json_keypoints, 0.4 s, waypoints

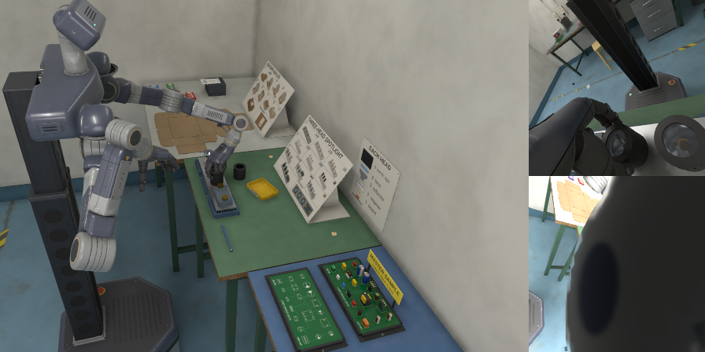R 212 -232 367, 0 0 -100, 68 73 1, 96, tips 15 -12 123, 21 106 124, 4 106 125, -13 107 122, -28 104 102. L 484 140 89, 0 0 -100, 90 43 0, 49, tips 15 -15 124, 23 -79 125, 6 -79 125, -10 -40 63, -21 -39 57. Base. Camera 161 -1283 1106, 29 77 -57, 95 -31 7
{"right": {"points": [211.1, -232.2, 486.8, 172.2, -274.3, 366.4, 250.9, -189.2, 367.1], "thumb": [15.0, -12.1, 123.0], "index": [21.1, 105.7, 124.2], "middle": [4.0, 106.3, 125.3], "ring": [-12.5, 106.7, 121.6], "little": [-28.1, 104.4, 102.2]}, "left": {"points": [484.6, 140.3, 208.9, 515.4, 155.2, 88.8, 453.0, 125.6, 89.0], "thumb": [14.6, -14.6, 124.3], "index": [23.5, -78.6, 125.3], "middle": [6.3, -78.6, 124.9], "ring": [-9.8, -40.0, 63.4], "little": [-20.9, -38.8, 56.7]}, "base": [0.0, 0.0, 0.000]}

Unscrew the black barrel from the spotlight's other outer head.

{"right": {"points": [210.6, -232.0, 486.9, 171.6, -274.2, 366.6, 250.4, -189.0, 367.2], "thumb": [14.9, -12.0, 123.1], "index": [21.1, 105.6, 124.3], "ring": [-12.6, 106.7, 121.6]}, "left": {"points": [483.6, 140.3, 208.9, 495.0, 164.6, 88.9, 470.7, 116.3, 89.0], "thumb": [15.6, -29.9, 121.8], "index": [23.1, -70.6, 124.2], "middle": [6.5, -70.6, 123.4], "ring": [-9.7, -39.9, 59.5], "little": [-20.2, -39.4, 53.9]}}
